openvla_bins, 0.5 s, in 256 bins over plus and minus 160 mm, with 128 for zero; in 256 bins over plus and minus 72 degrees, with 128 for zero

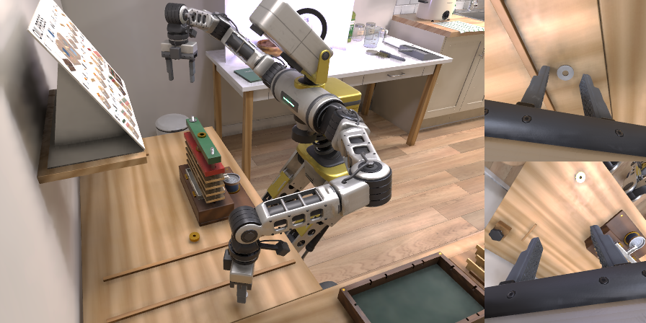R -211 -292 1215, -2 83 56, 98 13 -17, 67. L 2 302 830, -2 83 56, -14 55 -82, 42. Base. Camera 1539, 2 -83 -56

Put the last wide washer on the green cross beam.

128 128 128 128 128 128 154 128 134 132 128 128 128 98 128 128 128
